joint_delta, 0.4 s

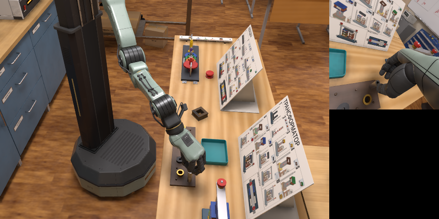R joints 38 46 53 16 -66 -26, 722 -421 105, -1 1 -100, 97 -25 -1, 25, tips 19 34 149, 30 78 150, 8 78 149, -14 48 79. Torso joints 681. Base. Camera 983 -1142 1053, -35 66 -66, 88 48 2

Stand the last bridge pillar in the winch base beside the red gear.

R498498499496513501499t500500500i500500500m500499500r500500500 B500500500
